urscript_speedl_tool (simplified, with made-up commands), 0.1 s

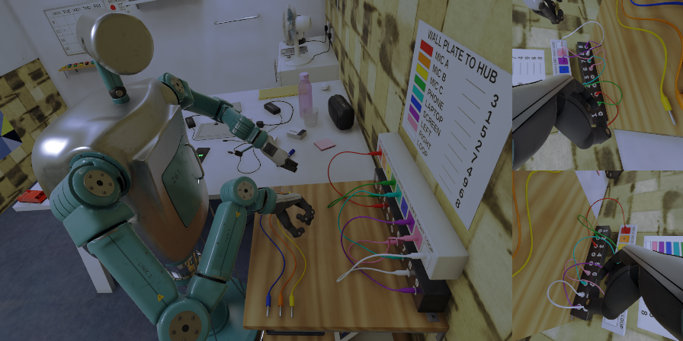R 43 595 508, 50 76 -40, 58 4 81, 7, tips 18 31 106, 18 63 108, 7 43 74. L 30 627 827, 54 76 36, -51 -4 86, 7, tips 18 -31 106, 18 -63 108, 6 -44 74. Base. Camera 778, -9 60 79, 99 15 0

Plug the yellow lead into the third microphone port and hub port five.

right: speedl(in_tool([0.051, -0.182, 0.109, 0.70, 0.03, 0.78]), a=5)
right: rq_move(236)
right: set_thumb([0.000, 0.000, 0.000])
right: set_index([0.000, 0.000, 0.000])
right: set_middle([0.000, 0.000, 0.000])
left: speedl(in_tool([0.066, 0.029, 0.064, -0.72, 0.06, -0.69]), a=5)
left: rq_move(236)
left: set_thumb([0.000, 0.000, 0.000])
left: set_index([0.000, 0.000, 0.000])
left: set_middle([0.000, 0.000, 0.000])
set_base([0.000, 0.000, 0.00])
